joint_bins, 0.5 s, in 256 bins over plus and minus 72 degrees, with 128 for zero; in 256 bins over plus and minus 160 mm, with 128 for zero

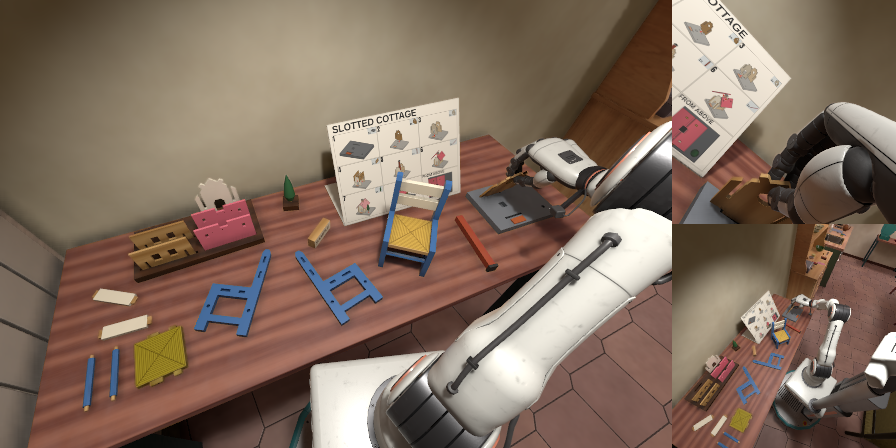R joints 57 30 99 70 65 -151, 601 -430 154, 52 -5 -85, 84 23 49, 1, tips 21 54 176, 33 76 178, 8 77 178, -15 61 80, -31 60 72. Torso joints 485. Base. Camera 17 146 726, 63 -6 -78, -10 -99 0

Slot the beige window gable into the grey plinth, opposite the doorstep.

124 126 126 122 120 139 0 128 128 128 128 128 128 128 128 128 128 128 128 128 128 128 128 128 128 128
